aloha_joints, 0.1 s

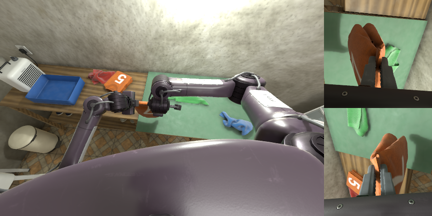R joints 59 25 -84 107 -84 -59 88, 452 -47 281, 51 -3 -86, -84 20 -50, 7. L joints 8 20 -23 111 -59 -67 -13, 481 77 281, 47 -20 -86, 84 -19 50, 7. Torso joints 936. Base. Head -10 62. Camera 118 -11 868, 46 -8 -88, -17 -99 0
[0.143, 0.357, -0.407, 1.939, -1.036, -1.175, -0.233, 0.07, 1.033, 0.434, -1.474, 1.864, -1.470, -1.035, 1.538, 0.07, 0.936, 0.000, 0.000, 0.000, -0.173, 1.081]

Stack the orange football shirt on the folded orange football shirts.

[0.144, 0.357, -0.407, 1.937, -1.037, -1.174, -0.234, 0.05, 1.033, 0.435, -1.474, 1.863, -1.469, -1.035, 1.538, 0.07, 0.936, 0.014, 0.057, -0.064, -0.171, 1.081]
